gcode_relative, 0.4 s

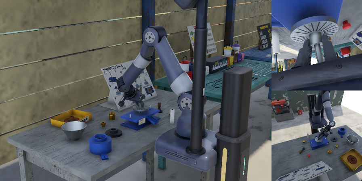R 477 -110 117, 6 -70 -71, 100 9 0, 24. Base. Camera -799 1441 817, 62 -73 -29, -77 -64 -1

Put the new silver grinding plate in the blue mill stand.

G91 G1 X-0.5 Y0.2 Z-25.4 A0.0 B0.0 C0.0 S0.4
